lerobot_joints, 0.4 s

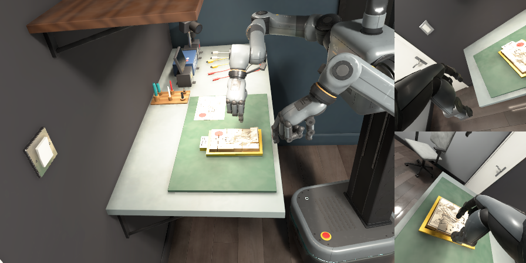R joints 71 62 -64 124 82 -55 13, 502 -4 113, -1 -1 -100, 42 91 -1, 20, tips 17 20 124, 26 70 125, 6 44 75, -13 40 67. L joints 162 139 -138 143 78 -88 39, 429 338 250, -1 0 -100, -100 0 1, 46, tips 17 -4 124, 27 -89 125, 6 -43 75, -13 -40 66. Torso joints 563. Camera 701 1010 827, -2 -80 -60, -99 12 -12
{"right_j1.pos": 70.9, "right_j2.pos": 61.9, "right_j3.pos": -64.1, "right_j4.pos": 124.0, "right_j5.pos": 82.0, "right_j6.pos": -55.2, "right_j7.pos": 13.1, "right_grip.pos": 21, "right_thumb_x.pos": 16.9, "right_thumb_y.pos": 20.1, "right_thumb_z.pos": 123.6, "right_index_x.pos": 25.6, "right_index_y.pos": 70.1, "right_index_z.pos": 124.6, "right_middle_x.pos": 5.6, "right_middle_y.pos": 44.0, "right_middle_z.pos": 74.8, "right_ring_x.pos": -13.1, "right_ring_y.pos": 40.3, "right_ring_z.pos": 66.6, "left_j1.pos": 162.4, "left_j2.pos": 139.1, "left_j3.pos": -137.7, "left_j4.pos": 143.4, "left_j5.pos": 78.1, "left_j6.pos": -87.9, "left_j7.pos": 38.9, "left_grip.pos": 47, "left_thumb_x.pos": 16.5, "left_thumb_y.pos": -4.0, "left_thumb_z.pos": 123.7, "left_index_x.pos": 27.4, "left_index_y.pos": -88.7, "left_index_z.pos": 125.1, "left_middle_x.pos": 5.6, "left_middle_y.pos": -43.5, "left_middle_z.pos": 74.9, "left_ring_x.pos": -13.1, "left_ring_y.pos": -40.2, "left_ring_z.pos": 66.3, "t1.pos": 563.1}

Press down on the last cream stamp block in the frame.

{"right_j1.pos": 69.9, "right_j2.pos": 56.9, "right_j3.pos": -70.2, "right_j4.pos": 128.4, "right_j5.pos": 69.1, "right_j6.pos": -53.5, "right_j7.pos": 24.6, "right_grip.pos": 12, "right_thumb_x.pos": 17.0, "right_thumb_y.pos": 26.3, "right_thumb_z.pos": 123.6, "right_index_x.pos": 25.4, "right_index_y.pos": 63.7, "right_index_z.pos": 124.7, "right_middle_x.pos": 5.6, "right_middle_y.pos": 44.0, "right_middle_z.pos": 74.9, "right_ring_x.pos": -13.2, "right_ring_y.pos": 40.3, "right_ring_z.pos": 66.7, "left_j1.pos": 162.3, "left_j2.pos": 139.2, "left_j3.pos": -137.7, "left_j4.pos": 143.6, "left_j5.pos": 77.9, "left_j6.pos": -87.9, "left_j7.pos": 38.9, "left_grip.pos": 48, "left_thumb_x.pos": 16.6, "left_thumb_y.pos": -4.1, "left_thumb_z.pos": 123.7, "left_index_x.pos": 26.8, "left_index_y.pos": -89.0, "left_index_z.pos": 125.1, "left_middle_x.pos": 5.6, "left_middle_y.pos": -44.0, "left_middle_z.pos": 74.3, "left_ring_x.pos": -13.3, "left_ring_y.pos": -40.7, "left_ring_z.pos": 65.8, "t1.pos": 563.9}
